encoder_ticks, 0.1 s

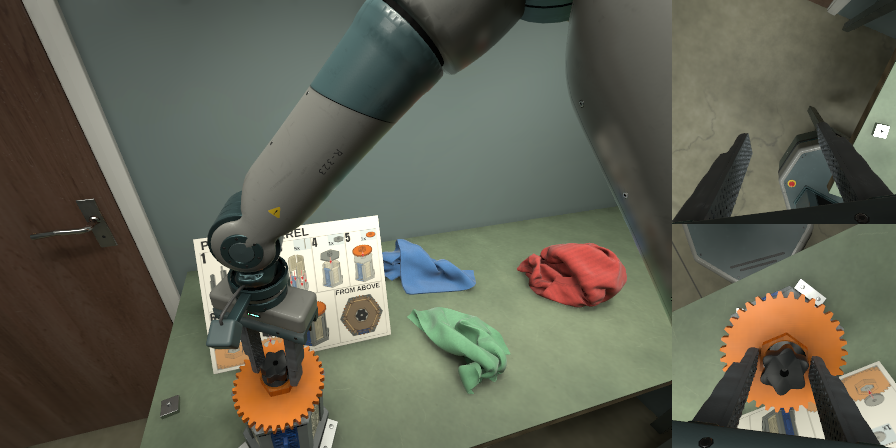R joints 139 -6 -127 119 -48 40 110, 402 68 195, 0 0 -100, 39 92 0, 54. L joints 129 88 -107 117 -79 109 -111, 402 540 267, 0 0 -100, 63 -78 0, 70. Torso joints 679. Base. Camera 143 -3 625, 84 -7 -54, -8 -100 0
3624,1978,602,3401,1501,2502,3301,54,3515,3054,828,3375,1148,3288,785,70,679,0,0,2048

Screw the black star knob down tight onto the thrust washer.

3623,1975,600,3402,1498,2497,3303,54,3515,3054,828,3375,1148,3288,785,70,679,0,0,2048
